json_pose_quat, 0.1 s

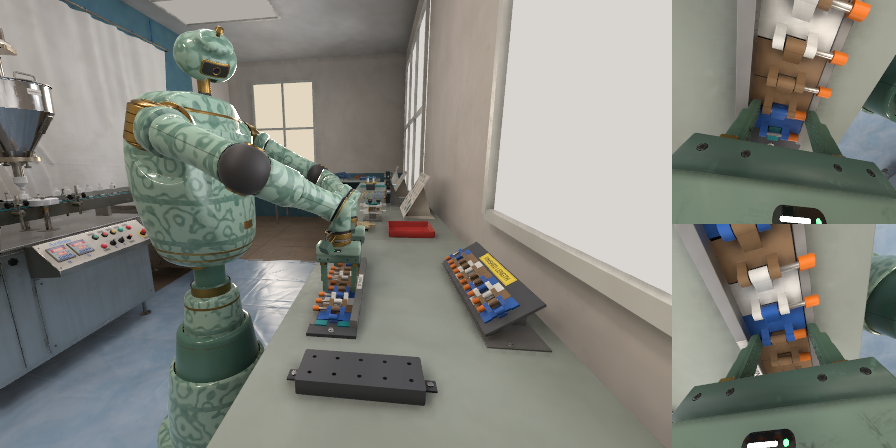R 453 -142 25, 0 0 -100, -100 1 0, 65. L 454 49 25, 0 0 -100, -100 1 0, 63. Base. Camera 555 -914 365, -14 97 -21, 99 14 -2
{"right": {"position": [0.453, -0.142, 0.025], "rotation": [0.001, -0.705, 0.709, 0.000], "gripper": 0.065}, "left": {"position": [0.454, 0.049, 0.025], "rotation": [0.001, 0.704, -0.710, -0.002], "gripper": 0.063}, "base": [0.000, 0.000, 0.000]}

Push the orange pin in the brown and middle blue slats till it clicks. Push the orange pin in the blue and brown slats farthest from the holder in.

{"right": {"position": [0.453, -0.142, 0.026], "rotation": [0.002, -0.705, 0.709, -0.001], "gripper": 0.071}, "left": {"rotation": [0.000, 0.704, -0.710, -0.002], "gripper": 0.071}}
